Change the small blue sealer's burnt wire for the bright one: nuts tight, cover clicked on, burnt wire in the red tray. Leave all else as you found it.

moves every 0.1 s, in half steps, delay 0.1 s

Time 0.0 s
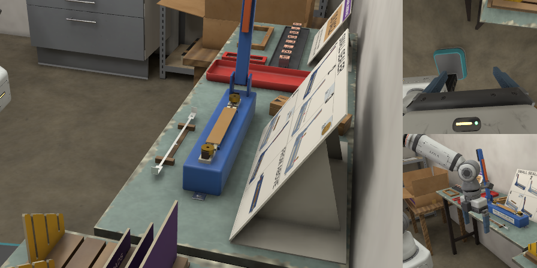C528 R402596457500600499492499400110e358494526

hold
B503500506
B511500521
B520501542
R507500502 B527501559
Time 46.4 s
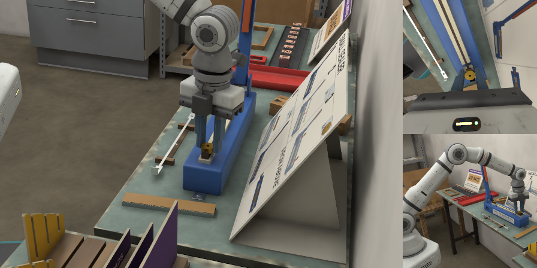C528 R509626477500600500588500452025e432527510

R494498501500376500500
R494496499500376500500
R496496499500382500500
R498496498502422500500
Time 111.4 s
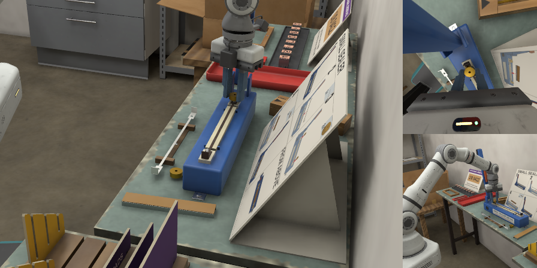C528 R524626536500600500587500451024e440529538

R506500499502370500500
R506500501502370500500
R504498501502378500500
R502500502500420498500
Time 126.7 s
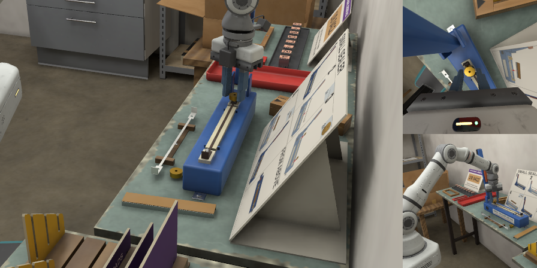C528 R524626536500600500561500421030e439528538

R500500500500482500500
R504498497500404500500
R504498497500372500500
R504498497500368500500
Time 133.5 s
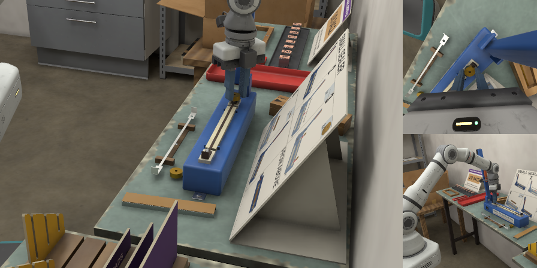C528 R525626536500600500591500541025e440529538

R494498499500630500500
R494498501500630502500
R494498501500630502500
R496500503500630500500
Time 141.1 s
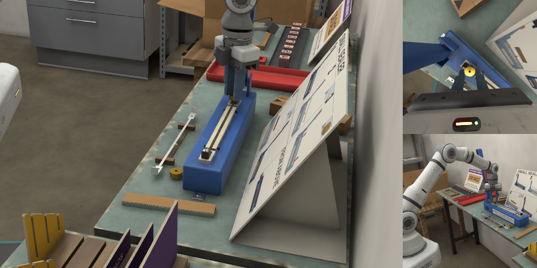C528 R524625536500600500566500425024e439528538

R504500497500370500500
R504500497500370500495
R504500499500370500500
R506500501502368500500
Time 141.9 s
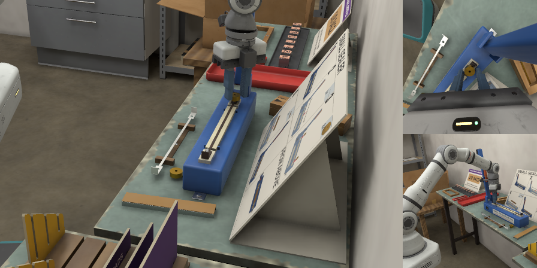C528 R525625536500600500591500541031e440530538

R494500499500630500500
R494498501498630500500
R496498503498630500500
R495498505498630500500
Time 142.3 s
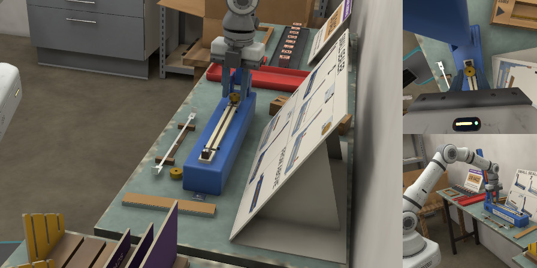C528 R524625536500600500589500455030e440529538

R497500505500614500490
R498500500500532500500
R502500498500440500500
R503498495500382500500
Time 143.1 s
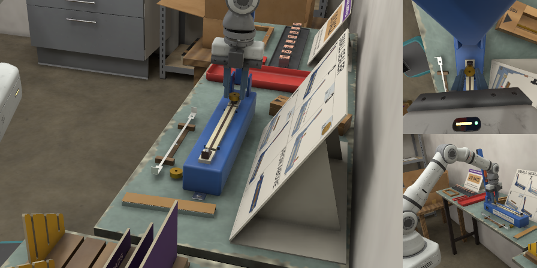C528 R524625536500600500600500493024e440529538

R505498503500378500500
R502498502502420500500
R500500500500466498500
R500500500
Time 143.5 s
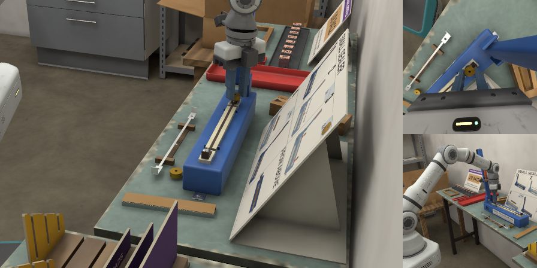C528 R525625536500600500581500558024e440530538

R500500500500500500500
hold
hold
R498498500500542500510
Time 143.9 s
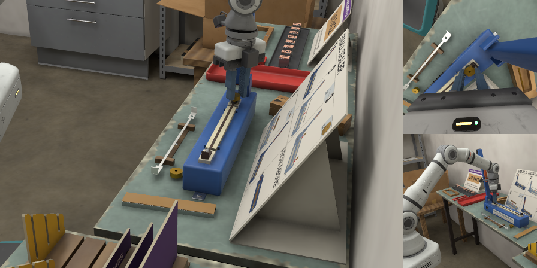C528 R525625536500600500581500559024e440530538

R496498499500584500505
R496498499500608500500
R496500499498608500500
R496500501498608500500
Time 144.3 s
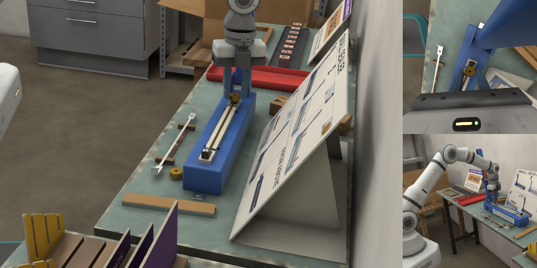C528 R525625536500600500600500508029e440529538

R494500501500608500500
R494498503500610500500
R496498501500596500490
R500500502500526500500
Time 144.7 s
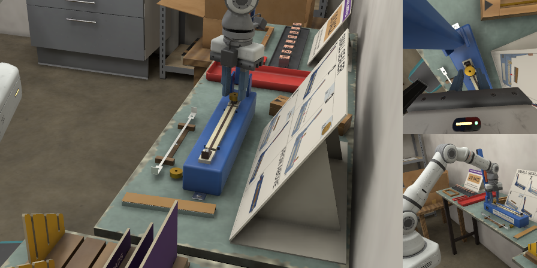C528 R524625536500600500574500433025e439528538

R502500498500448500500
R504500497500402500500
R504500499500390500500
R504500499500390500500
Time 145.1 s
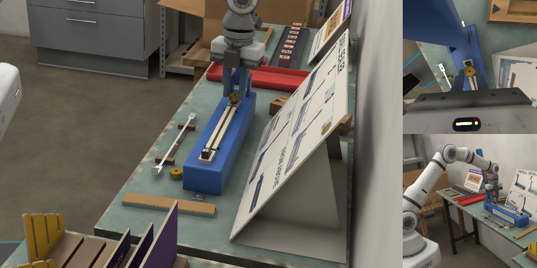C528 R524625536500600500594500467025e440529538

R504500499500390500500
R504500501502390500500
R504500501502402500510
R502500500500472498505
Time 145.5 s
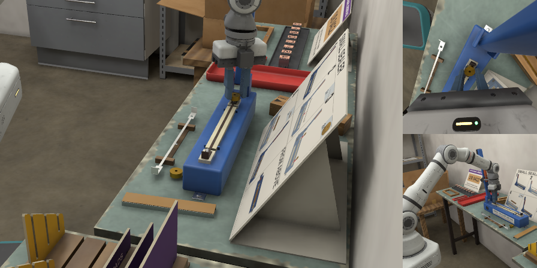C528 R525625536499600500592500540025e440530538

R498500498500550498500
R494498499500598500500
R494498499500610500500
R496498501498610500500
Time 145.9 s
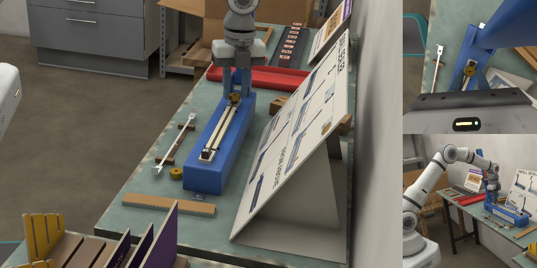C528 R525625536500600500600500509030e440529538

R496500503498610500500
R496498503500610500500
R496500503500596500482
R498498500500526500500
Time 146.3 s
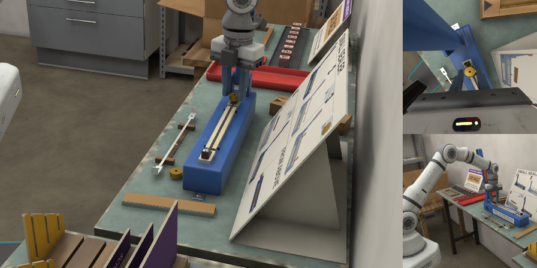C528 R524625536500600500574500433030e439528538

R502500498500448502500
R504498497502400502500
R504498497502390500500
R504498499502388498500
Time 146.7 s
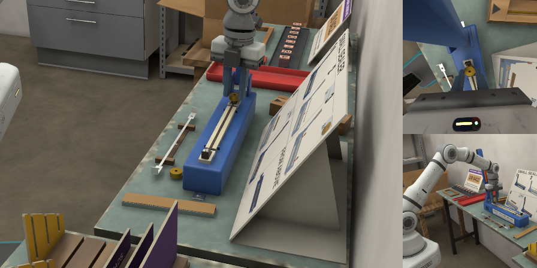C528 R524625536499600500594501467025e440529538

R504496499500390498500
R504496501500388498500
R504496501500396500500
R502496502500430500500
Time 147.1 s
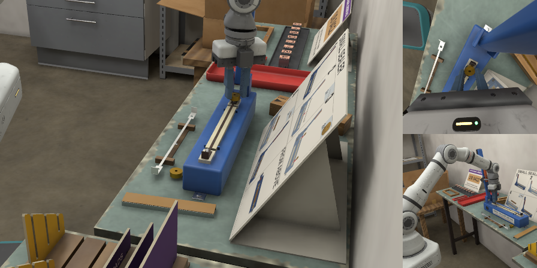C528 R525625536500600500592500540025e440529538

hold
hold
hold
R498498500500548500510
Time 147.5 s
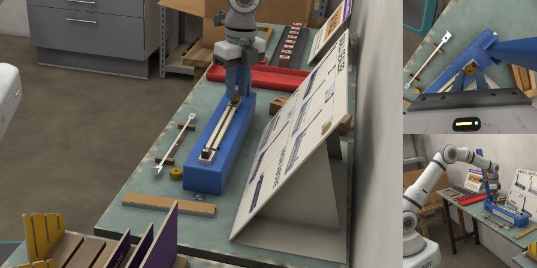C528 R525625536500600500581500558024e440529538

R496498499500598500505
R494500499500628500500
R494502499500630500500
R494502501500630500500
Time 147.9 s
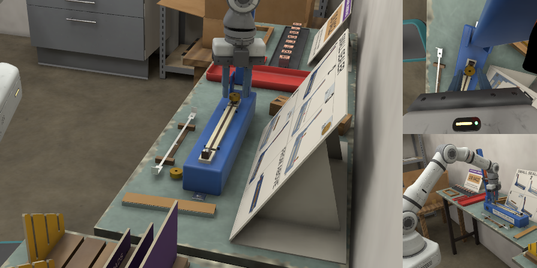C528 R524625536500600500599500487029e440529538

R494500503500630500500
R494500503500630502500
R496502503500614502490
R500502500500532500500
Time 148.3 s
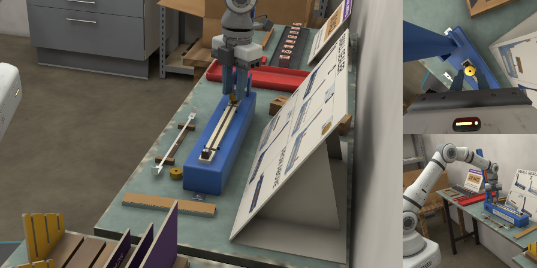C528 R524625536500600500555500416025e439528538

R502502498500438500500
R504502497500382500500
R504502497500370500500
R504502499500368500500
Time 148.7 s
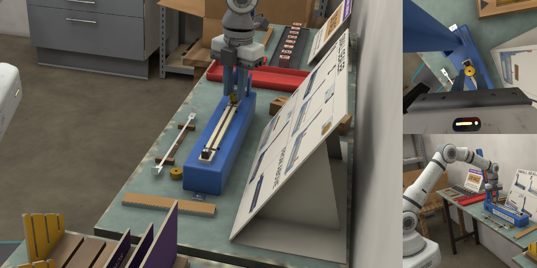C528 R524625536500600500587500451024e439528538

R506502499500368500500
R506502501502370500500
R504502501502386500510
R500502502500468500506
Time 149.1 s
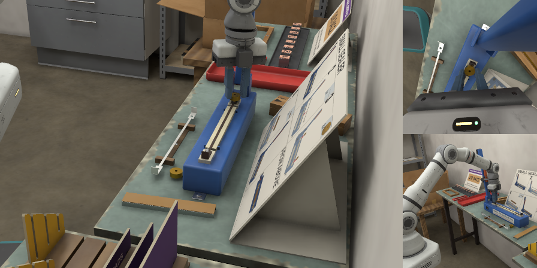C528 R525625536500600500593500537024e440529538

R498502500500560500500
R494502499500618500500
R494502499500632500500
R494502501498634500500
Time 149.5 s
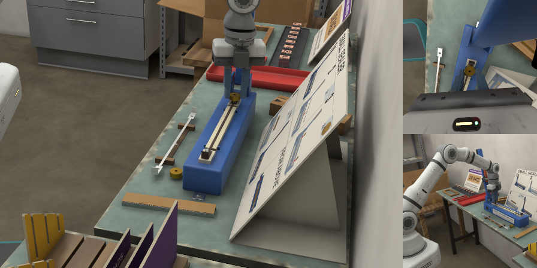C528 R524625536500600500600500499030e440529538

R496498503498632500500
R497498505500630500500
R497498505500614500490
R498498500500532502500
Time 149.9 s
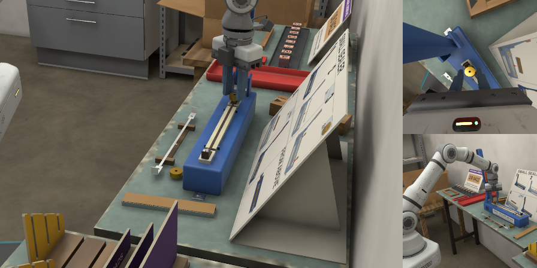C528 R524625536501600500562500421026e439528538

R500498498500438502500
R501498496500382500500
R504498497502370498495
R504500497502370500500
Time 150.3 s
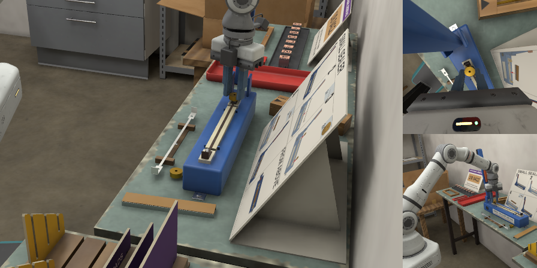C528 R524625536500600500587500451024e439528538

R506500499500370500500
R506500501500370500500
R504498501500386498510
R500500500500468500505
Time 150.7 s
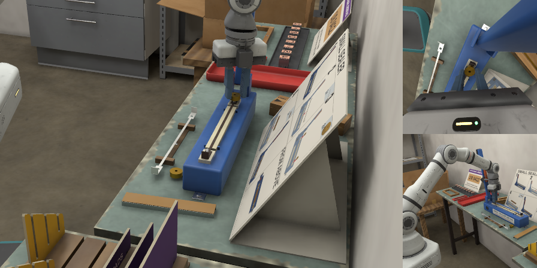C528 R525625536499600500593501537024e440529538

R498498498500560500500
R496500499500618500500
R494500499500630500500
R494500501498630500500
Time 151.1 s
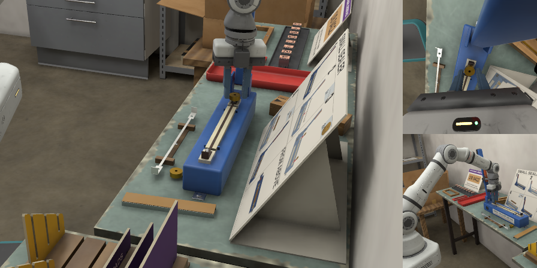C528 R525625536500600500600500498029e440529538

R494498503498630500500
R497498505498630500500
R496498503500614500490
R498500500500532500500
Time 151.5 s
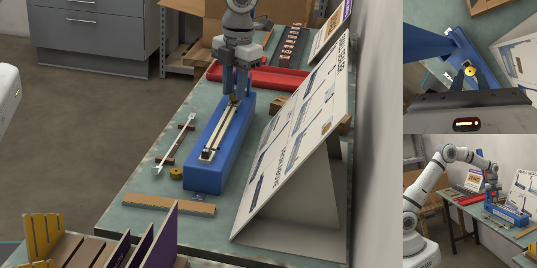C528 R524625536500600500562500421029e439528538

R502500498502440500500
R504500497502382500500
R504500497500370500500
R504500497500370500500
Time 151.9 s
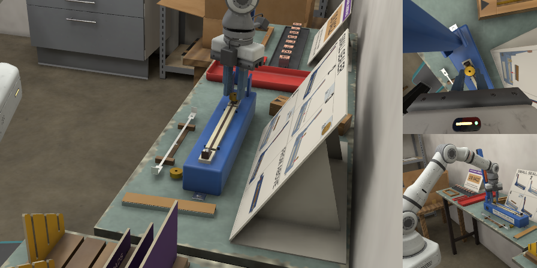C528 R524625536500600500592500461024e440529538

R506500499500370500500
R506500501502370500500
R505500503502378498500
R502500502502418498500
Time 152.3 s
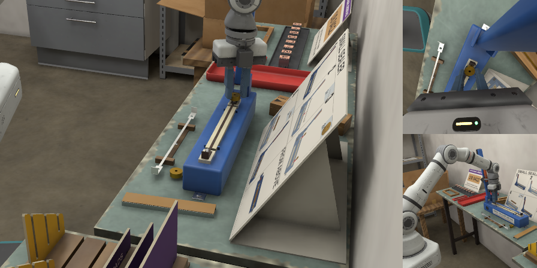C528 R525625536500600500593500537024e440529538

hold
R500500500500494500500
hold
hold
R498500498500550500510
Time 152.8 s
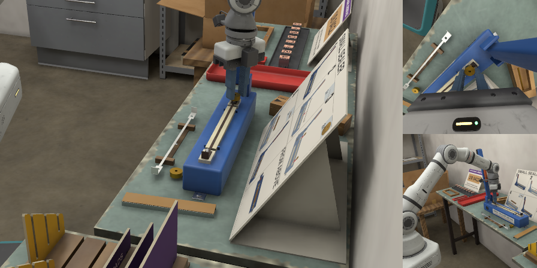C528 R525625536500600500581500559024e440529538

R496500499500600500506
R494500499500628502500
R494498501500630502500
R496498501498630500500
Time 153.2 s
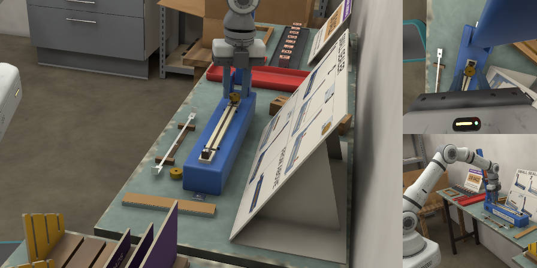C528 R524625536500600501600500498030e440529538

R496498501498630500500
R494500503498630500500
R496500503500614500490
R498500502500532500500
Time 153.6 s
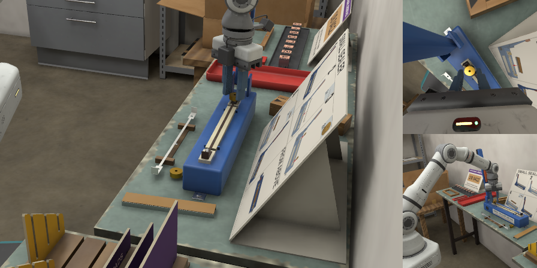C528 R524625536500600500562500421026e439528538

R502500498500438500500
R504500497502382500500
R504498497502370500495
R506498499502370500500
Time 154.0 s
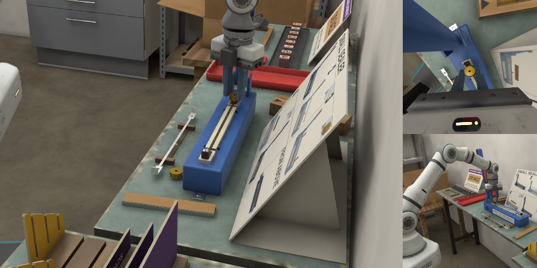C528 R524625536500600500587500451025e439528538

R506498501500370500500
R504500501500370500500
R504500501500386498510
R500500502502468498505
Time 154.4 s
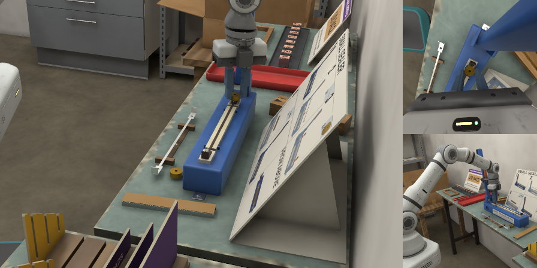C528 R525625536499600500593501537024e440529538

R496500501500560500500
R494500499500618500500
R496498499498630500500
R496498501500632500500
